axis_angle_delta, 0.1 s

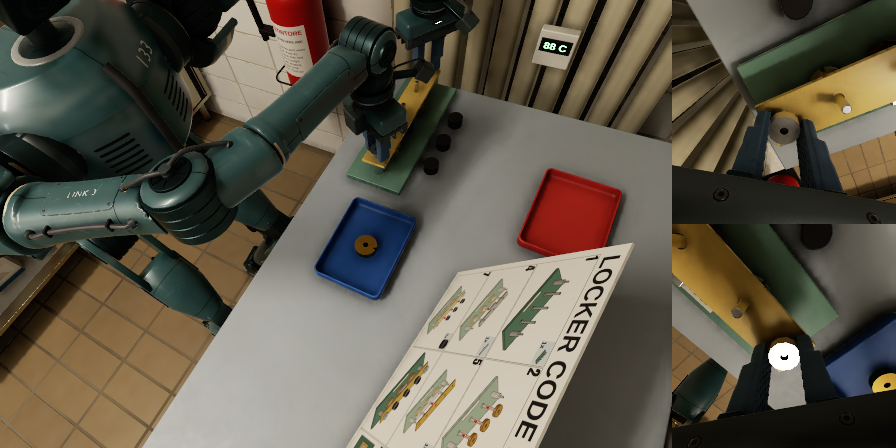R 426 173 78, 0 0 -100, 86 -51 0, 25. L 434 392 79, 0 0 -100, -64 -77 0, 25. Base. Camera 650 -254 655, -33 39 -86, 89 44 -14

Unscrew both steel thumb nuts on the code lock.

right position: 0.1 -0.1 0.0; rotation: 0.00 0.00 -1.00 3.5; gripper: 3.6
left position: 0.0 -0.1 0.0; rotation: -0.10 0.10 -0.99 3.5; gripper: 3.6
base: 0.0 0.0 0.0
